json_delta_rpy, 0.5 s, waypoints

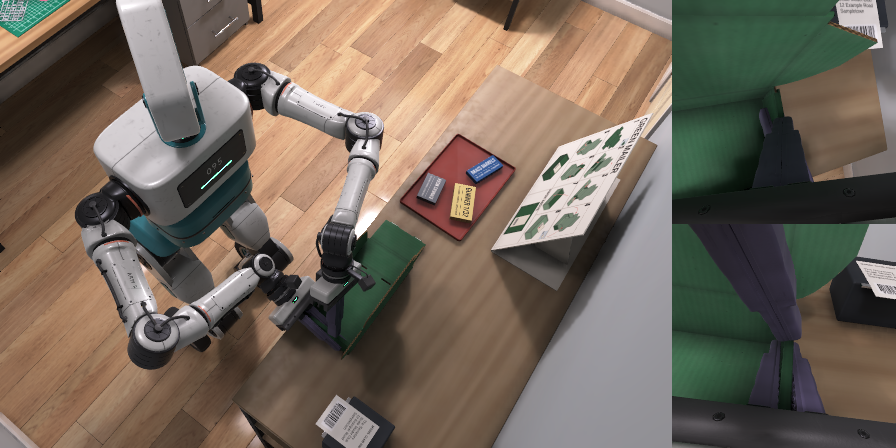R 569 -80 26, 88 4 -48, 3 -100 -1, 10. L 555 -76 87, 26 -35 -90, -1 -93 36, 0. Base. Camera 795 -418 1348, -28 39 -88, 79 62 2

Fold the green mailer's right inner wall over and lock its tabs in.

{"right": {"position": {"x": 0.7, "y": -0.2, "z": -1.2}, "rotation": {"roll": -0.5, "pitch": -0.8, "yaw": 0.1}, "grip": 0.06}, "left": {"position": {"x": -2.3, "y": 0.2, "z": -29.4}, "rotation": {"roll": 1.5, "pitch": 0.8, "yaw": 0.1}, "grip": 0.04}, "base": {"forward": -0.7, "left": 0.1, "turn_left": 0.0}}
